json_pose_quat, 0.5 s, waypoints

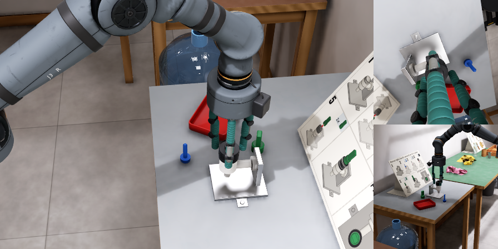R 645 111 111, 0 0 -100, -94 -33 0, 52. Camera 485 -597 936, 7 69 -72, 99 -11 -1
{"arm": {"position": [0.645, 0.111, 0.111], "rotation": [0.000, 0.816, -0.578, 0.002], "gripper": 0.052}}

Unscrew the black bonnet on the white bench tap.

{"arm": {"position": [0.645, 0.110, 0.111], "rotation": [-0.001, 0.406, -0.914, 0.003]}}
